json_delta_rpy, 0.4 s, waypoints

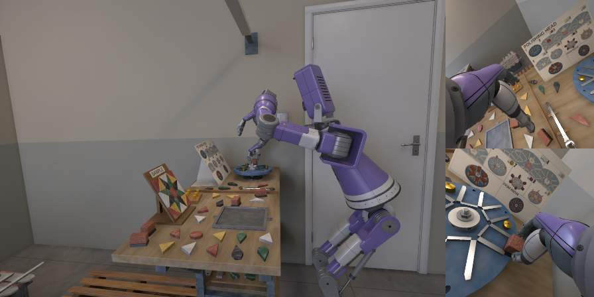R 506 -529 93, 0 0 -100, 100 0 0, 28, tips 15 25 124, 24 67 125, 6 68 125, -10 43 56. L 479 -79 343, 0 0 -100, -100 0 0, 96, tips 15 12 123, 21 -106 124, 4 -106 125, -13 -107 122. Base. Camera 320 1394 480, 21 -97 -15, -98 -21 -5

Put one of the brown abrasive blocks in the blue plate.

{"right": {"position": {"x": -0.3, "y": 11.3, "z": -1.2}, "rotation": {"roll": 0.0, "pitch": 0.0, "yaw": -0.1}, "grip": 0.13, "thumb": {"thumb_x": 2.0, "thumb_y": 21.3, "thumb_z": -6.5}, "index": {"index_x": -1.6, "index_y": -11.7, "index_z": -3.1}, "middle": {"middle_x": -0.1, "middle_y": -9.4, "middle_z": -3.4}, "ring": {"ring_x": 0.0, "ring_y": 0.0, "ring_z": -0.1}}, "left": {"position": {"x": 0.0, "y": 0.1, "z": 0.0}}, "base": {"forward": 0.0, "left": 0.1, "turn_left": 0.0}}
